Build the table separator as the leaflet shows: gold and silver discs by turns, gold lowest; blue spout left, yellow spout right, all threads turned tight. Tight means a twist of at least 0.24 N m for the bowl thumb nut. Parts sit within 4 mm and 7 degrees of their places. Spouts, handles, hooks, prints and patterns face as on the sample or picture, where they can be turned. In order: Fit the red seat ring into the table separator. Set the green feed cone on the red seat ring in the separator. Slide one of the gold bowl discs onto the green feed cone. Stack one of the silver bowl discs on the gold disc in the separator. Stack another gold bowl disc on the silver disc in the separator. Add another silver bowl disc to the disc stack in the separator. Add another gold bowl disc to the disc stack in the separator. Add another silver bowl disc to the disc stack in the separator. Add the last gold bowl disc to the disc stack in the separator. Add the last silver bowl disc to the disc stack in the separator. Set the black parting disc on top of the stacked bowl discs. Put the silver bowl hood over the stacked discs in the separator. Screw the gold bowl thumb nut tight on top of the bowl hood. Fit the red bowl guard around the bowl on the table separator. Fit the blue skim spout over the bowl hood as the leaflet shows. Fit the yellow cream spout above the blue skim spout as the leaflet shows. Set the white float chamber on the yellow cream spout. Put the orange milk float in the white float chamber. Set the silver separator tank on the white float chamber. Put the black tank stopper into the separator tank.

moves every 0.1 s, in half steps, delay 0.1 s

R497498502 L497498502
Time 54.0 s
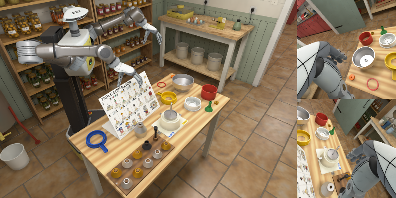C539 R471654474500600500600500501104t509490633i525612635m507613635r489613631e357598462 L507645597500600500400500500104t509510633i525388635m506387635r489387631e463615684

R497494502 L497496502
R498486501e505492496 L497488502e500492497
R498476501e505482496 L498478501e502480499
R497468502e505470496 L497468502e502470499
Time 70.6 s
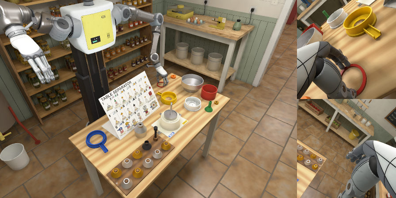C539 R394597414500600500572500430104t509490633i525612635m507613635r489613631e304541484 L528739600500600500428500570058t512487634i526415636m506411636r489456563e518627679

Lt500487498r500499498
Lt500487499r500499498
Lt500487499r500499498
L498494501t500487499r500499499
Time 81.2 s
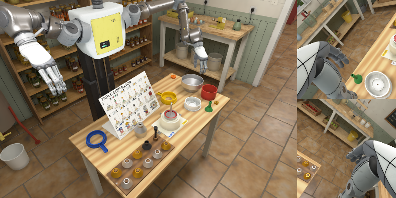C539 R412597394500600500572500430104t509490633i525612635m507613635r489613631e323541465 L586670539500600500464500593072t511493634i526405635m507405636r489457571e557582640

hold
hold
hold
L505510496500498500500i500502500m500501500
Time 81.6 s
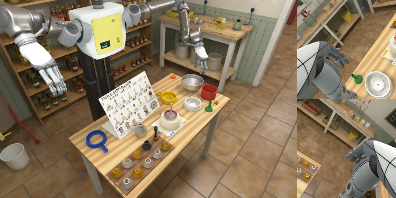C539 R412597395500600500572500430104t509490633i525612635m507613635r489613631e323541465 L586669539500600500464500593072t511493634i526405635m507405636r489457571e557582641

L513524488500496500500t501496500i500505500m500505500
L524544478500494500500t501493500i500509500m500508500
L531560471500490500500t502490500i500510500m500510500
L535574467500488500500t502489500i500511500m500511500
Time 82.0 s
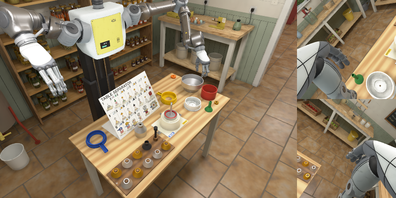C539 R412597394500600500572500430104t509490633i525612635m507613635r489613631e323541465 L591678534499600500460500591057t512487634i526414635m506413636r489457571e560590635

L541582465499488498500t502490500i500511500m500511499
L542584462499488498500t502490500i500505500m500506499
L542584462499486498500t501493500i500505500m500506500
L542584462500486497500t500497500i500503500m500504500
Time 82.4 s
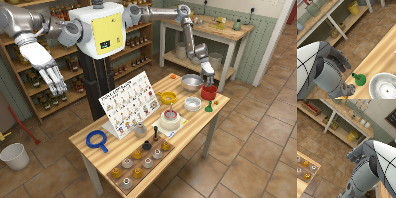C539 R412597395500600500572500430104t509490633i525612635m507613635r489613631e323541465 L600697526499600500451499587035t514474634i526423635m506423635r489457571e564606624

L542584462500486497500t500501500i500501500m501500500
L540578464499488498500t500495499i500503499m500502499r500499499e498572435
L535570470499488498500t500499500i500501500m500501500r500499500e496562439
L525548477499492496500t500498500m500501500e493546456
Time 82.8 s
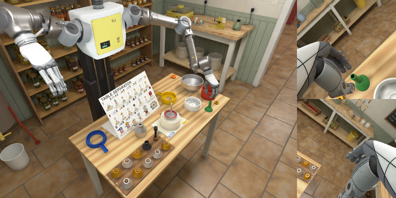C539 R412597394500600500572500430104t509490633i525612635m507613635r489613631e323541465 L609714518498600500443499582029t515472634i526427635m507426635r489456571e564621610

L515530487499494496500t500494499i499503500m500503500r500500499
L506512495t500500501i500500501m500501500r500500501
Lt500501500i500499500
hold
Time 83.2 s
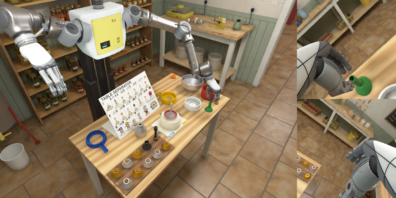C539 R412597394500600500572500430104t509490633i525612635m507613635r489613631e323541466 L611718516500600500441500581028t515471634i525427636m507427635r489456571e563625607

hold
Lt500501500m500499500
hold
L501498502
hold
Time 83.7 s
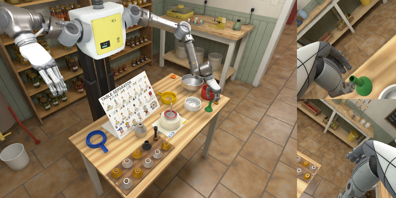C539 R412597394500600500572500430104t509490633i525612635m507613635r489613631e323541465 L611718516500600500441500581030t515472634i526426635m507426635r489456572e563625607

hold
hold
L498506501
L498516501
L497526502
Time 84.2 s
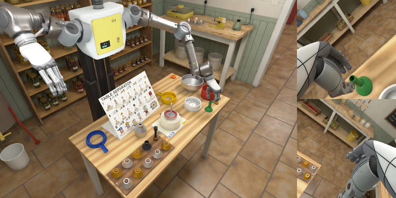C539 R412597394500600500572500430104t509490633i525612635m507613635r489613631e323541466 L612720516500600500441500581030t515472634i526426635m507426635r489456572e563627606

L497530502
L498524501
L498516501t500499500i500501500m500501500
L498508501t501496500i500504500m500504500
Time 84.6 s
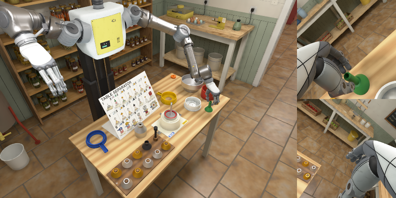C539 R412597394500600500572500430104t509490633i525612635m507613635r489613631e323541465 L611726516500600500441500581030t515472634i526426635m507426635r489456572e561631605

L498504501
Lt501496500i500504500m500504500
Lt500497500i500504500m500504500
Lt500497500i500504500m500504500
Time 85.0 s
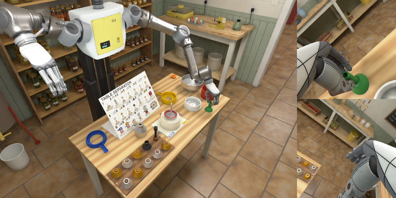C539 R412597394500600500572500430104t509490633i525612635m507613635r489613631e323541466 L611726516500600500441500581020t516467634i526431635m507431635r489456572e561631604

Lt500497500i500505500m500504500
Lt501497500i500505500m500504500
Lt500501500i500505500m500500501
Li500503500m500499500
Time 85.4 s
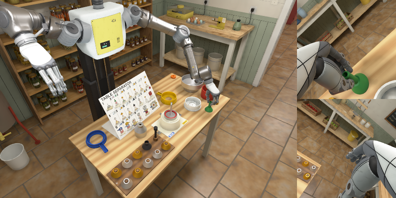C539 R412597394500600500572500430104t509490633i525612635m507613635r489613631e323541465 L611726516500600500441500581015t516466634i526436636m507434636r489456572e561631604

Lt500494499m500502499r500500499
Lt501488497i499503499m500505498r500500497
Lt501490498i499502499
Lt500493498m500503498r500500497
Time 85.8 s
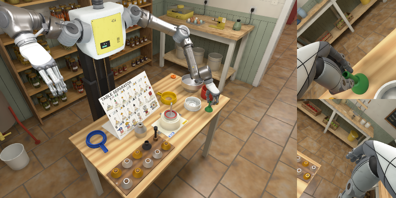C539 R412597394500600500572500430104t509490633i525612635m507613635r489613631e323541465 L611726516500600500441500581013t516465634i526437636m507435635r489456569e561631604

Lt500493498i499503498m500504498r500500497
Lt501491497i499504498r500500497
L497496502t501491497m500505498r500500497
L497486502t501491497r500499497
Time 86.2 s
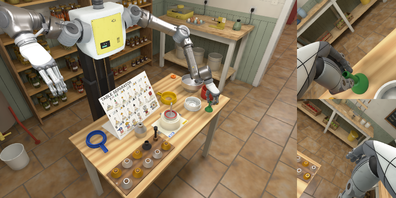C539 R412597394500600500572500430104t509490633i525612635m507613635r489613631e323541465 L611726516500600500441500581013t516464634i525437635m507435635r489456566e561631604

L496470501t500491497r500499497
L484448495t500490497i499505498r500499497
L466430487t500490497r500499497
L445424478501502502500t501489497m499506498
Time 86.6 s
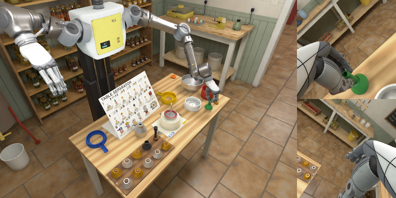C539 R412597394500600500572500430104t509490633i525612635m507613635r489613631e323541466 L608716515501600500441501581013t516464634i525437635m507435635r489455562e562626609

L430428472t501488497i499506499m499507498r500499498e510464510
L422432467t501487497e508472504
L419438467t501488496i499506498e506482498
L417442466t500488496e506486491
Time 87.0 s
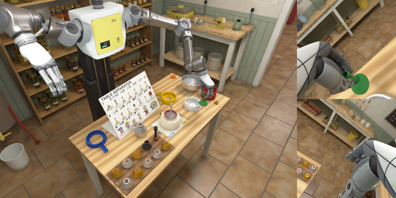C539 R412597394500600500572500430104t509490633i525612635m507613635r489613631e323541465 L592702508500600500442500581012t516464634i525437635m506435635r489454560e564620611

L415444465t500488496m500507497e507486485
L415444465t500488496
L415446465t500488496
L415444465t500488496
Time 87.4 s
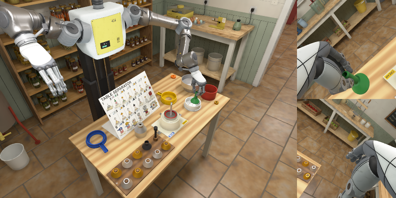C539 R412597394500600500572500430104t509490633i525612635m507613635r489613631e323541465 L574690499500600500442500581012t516464634i525437635m507435635r489454560e565619607

L417446466t500488496
L417446466t500488496e506494454
L414448466t500488496e505494445
L413450464t500488496e503498439
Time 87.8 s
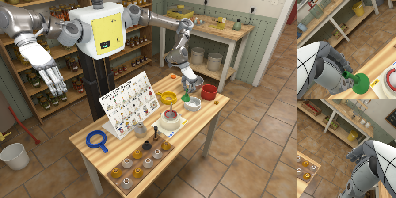C539 R412597394500600500572500430104t509490633i525612635m507613635r489613631e323541465 L555678491500600500442500581012t516464634i525437635m507435635r489454560e566618598

L413456464t500488496e498502430
L417470466t500488496e494510430
L425486471t500488497e489520437
L450506482t500488497e490520458
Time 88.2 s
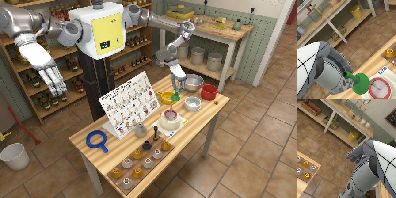C539 R412597394500600500572500430104t509490633i525612635m507613635r489613631e323541465 L537672484500600500442500581012t516464634i525437635m507435635r489454560e565620584

L478518494t500488497
L496514501t500488496
L500504503t500488496
L500498503498500501500t500488496
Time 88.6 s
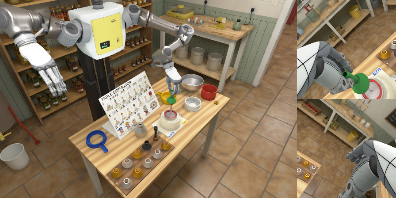C539 R412597394500600500572500430104t509490633i525612635m507613635r489613631e323541466 L535675482500600501442499581012t516464634i525437635m507435635r489454560e564623581

L500498503t500488497
Lt499488497
L500502503500500497500t499488497
L497506502500500493500t499488496
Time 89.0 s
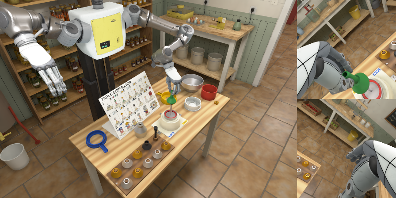C539 R412597394500600500572500430104t509490633i525612635m507613635r489613631e323541466 L534675482500600500442500581012t516464634i525437635m507435635r489454560e564623581

L497520502501500492500t499487496
L498532501501500494500t499488496
L498532501t499488496
L498528504t499488496
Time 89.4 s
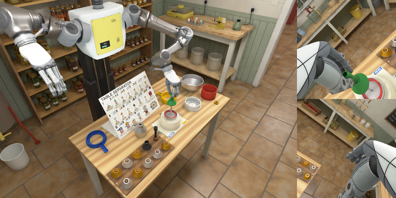C539 R412597394500600500572500430104t509490633i525612635m507613635r489613631e323541465 L534681482504600501442502581012t516464634i525437635m507435635r489454560e562627580

L501526504t499488496
L501530504t499488496
L500542503t499488496e492520499
L500552503t499488496e489524498
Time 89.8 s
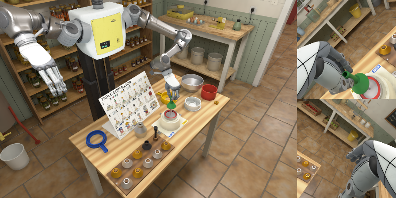C539 R412597394500600500572500430104t509490633i525612635m507613635r489613631e323541465 L534689482504600501442502581012t516464634i525437635m507435635r489454560e561631581

L500558503t499488497e486530501
L500558503t499488497e484532502
L500548503t499488497i499505499e486528501
L498538504t499487496m500507497e487522499
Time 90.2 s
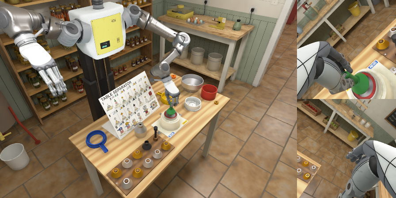C539 R412597394500600500572500430104t509490633i525612635m507613635r489613631e323541465 L534701482504600501442502581012t516464634i525437635m507435635r489454560e558637581

L498526501t499488496
L498516501t499491497i500504498m500505497
L500508503t500497499i500501499m500502499
L500502503t500500501i500499500m499500500
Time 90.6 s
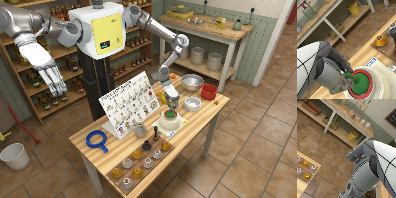C539 R412597394500600500572500430104t509490633i525612635m507613635r489613631e323541465 L534705482504600501442502581013t516465634i526437635m507434635r489454560e556640581

Lt500501500m500499500
Li500499500m500499500
L500500503t500501499i500498500m500499500
Lt500503500i500496500m500497500
Lt499506500i500492500m500493500r500501503
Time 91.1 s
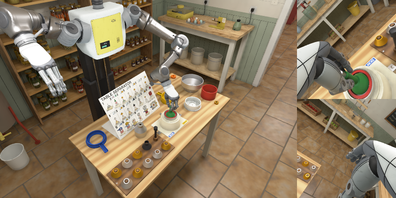C539 R412597394500600500572500430104t509490633i525612635m507613635r489613631e323541465 L534706482504600501442502581018t516467634i526434635m507432635r489454560e556640582

Li500492500r500501506
Lr500501507
L501496504m500499500r500501506
Lr500501505
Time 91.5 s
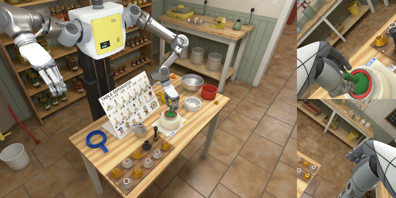C539 R412597394500600500572500430104t509490633i525612635m507613635r489613631e323541465 L534705482504600501442502581030t515472634i526427635m507426635r489455567e556640582

Lr500501504
hold
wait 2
Rr500491501
Rr499460495
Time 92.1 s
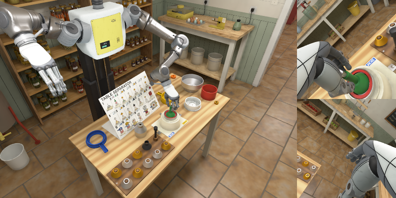C539 R412597394500600500572500430104t509490633i525612635m507613635r489613631e323541465 L534705482504600501442502581030t515472634i526426635m507426635r489456571e556640582

Ri501500500r500434467
Rr500444446
Rr502473451
Rr501496473
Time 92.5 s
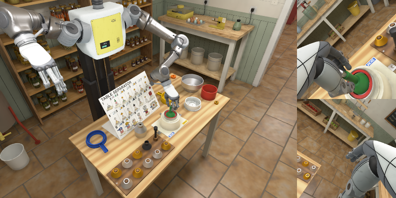C539 R412597394500600500572500430104t509490633i526612635m507613635r488544589e323541465 L534705482504600501442502581030t515472634i526426635m507426635r489456571e556640582

Rr501500490
Rr500500495
R504502505t501505501i500496501m500497500 L501492502
R513512508t501509501i500493501m500493500 L501482502
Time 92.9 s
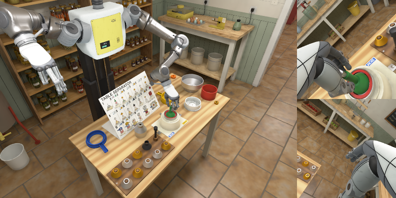C539 R412597394500600500572500430104t509490633i526612635m507613635r489543572e323541465 L534705482504600501442502581030t515472634i526426635m507426635r489456571e556640582

R527528513501498502500t502511500i500490500m500490500 L501460504
R542546517502496503500t502510500i500490500m500489500 L503434508500504500500e521460502
R557562521504494502500t502509500i500491499m500489500 L512418516500506500500e530442511
R565570522503494500500t502510500i500491500m500489500 L520410525501508502500e533432525
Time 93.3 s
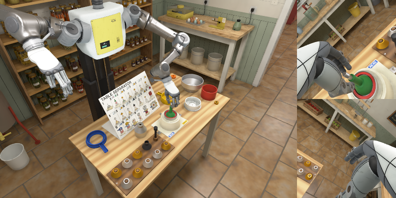C539 R419605397498600502573502432081t511503634i526600636m506601635r489543571e325546457 L535695483504600500443502582030t515472634i526426635m507426635r489456571e561632583

R566574524503494500500t502510500i500490500m500489500 L531412539501508502500e533430545
R566574526504494502500t500505500i500498500m500498500 L540420555501508502500e528428563
R569574527502494503500t501518499i499491500m500492499r500501498 L548436564500510503500e522428578
R568574525501494502500t500501500i500498500m500498500r501500500 L557452572500508503500
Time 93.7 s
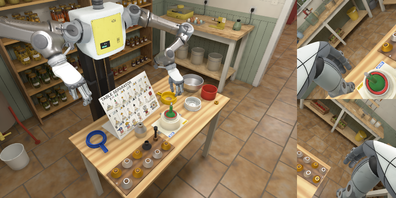C539 R434622401496600505576506435062t512513634i526591636m506591635r489543571e331565439 L542677492504600500448502586030t515472634i526426635m507426635r489456571e566617597

R569574524503494500500t500505500i500496500m500496500r501500500 L562466579501508502500
R569574524504494502500t499493500i500501499m500501500r500500501 L564478582501508502500
R568574525502494503500 L564484582500506503500
R568576525502494503500i500501500 L566488581500506503500e483440589
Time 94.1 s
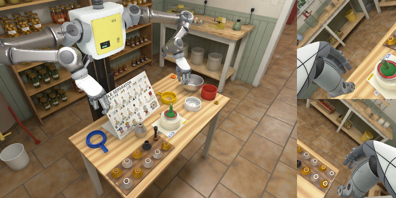C539 R449638406494600507578509439054t513517634i525587635m506587635r490544571e344590426 L555670508503600500454501589030t515472634i526426635m507426635r489456571e566604619

R566574524501494502500 L564490582500506500500e478436582
R566574524503494500500 L564490582500504500500
R566574524504494502500 L564492582501504502500
R565576522502494503500 L563494580501504502500
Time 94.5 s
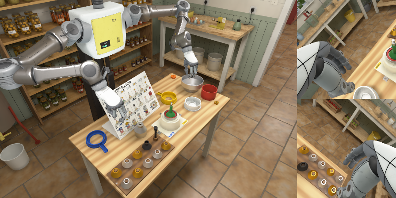C539 R464655411492599510581512442057t513514634i525588635m506588635r489544571e359608420 L569668526502600500457501590030t515472634i526426635m507426635r489456571e560590636

R567576521501494502500 L562498576500506500500t499504500i500496500m500496500
R565574522503494500500e572564497 L556506571500506500500t499506500i500494500m500494500
R565574522503494500500e572556500 L544510557501506502500t499506500i500494500
R565574522503494500500 L526512536501506502500
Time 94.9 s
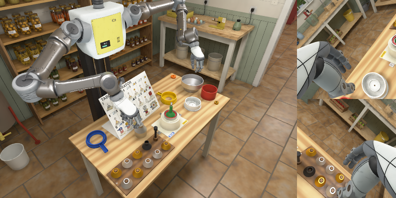C539 R478672416489599512583515447057t513514634i525588635m506588635r489544571e375622419 L582669542501600500462500592039t514476634i526422635m507422635r489456571e554582645

R566574519503494500500 L511512515500504500500
R566576519503494500500 L501506504
R564576520501494502500
R562574522501494502500
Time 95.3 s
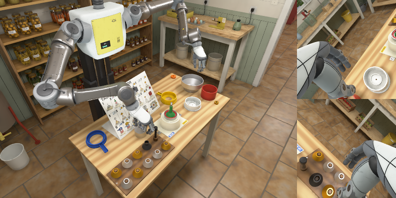C539 R493689421487598514585519451057t513514634i525588635m506588635r489544571e391634423 L585671545501600500464500593043t514479634i526420635m507420635r489456571e554582646

R564574520503494500500
R566574519503496500500
R564576518503496500500 L497498500
R563574519503494500500
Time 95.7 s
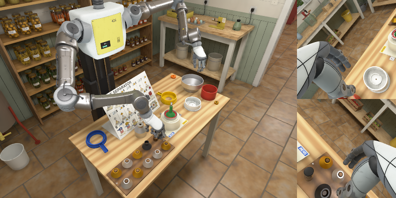C539 R508705426484597516587522455057t513514634i525588635m506588635r489544571e407643429 L585671545501600500464500593043t514479634i526420635m507420635r489456571e554582645

R560572518503494500500
R558566515502496499500
R545554512502498499500
R527534507500498500500
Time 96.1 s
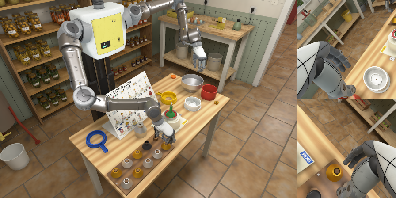C539 R522721430481597518588524460057t513514634i525588635m506588635r489544571e423648438 L585671545501600500464500593043t514479634i526420635m507420635r489456571e554582645

R513516501
R502506499
hold
hold
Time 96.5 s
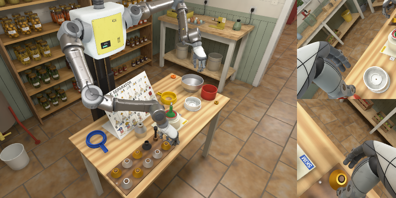C539 R525725431481597517588525460057t513514634i525588635m506588635r489544571e425649440 L585671545501600500464500593043t514479634i526420635m507420635r489456571e554582645

hold
hold
Re505492496
R494496499 L493498497
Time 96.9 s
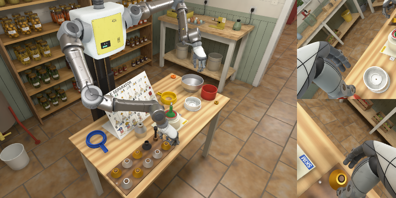C539 R525725431481597517588524460057t513514634i525588635m506588635r489544571e425648439 L585671545501600500464500593043t514479634i526420635m507420635r489456571e554582645

hold
R496496501502500499500
hold
hold
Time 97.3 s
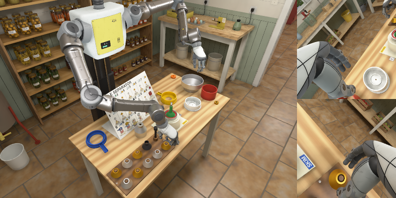C539 R525724431482597518589524460057t513514634i525588635m506588635r489544571e425648438 L585671545501600500464500593043t514479634i526420635m507420635r489456571e554582645

R498510501
R500522500
R499534498
R499538498
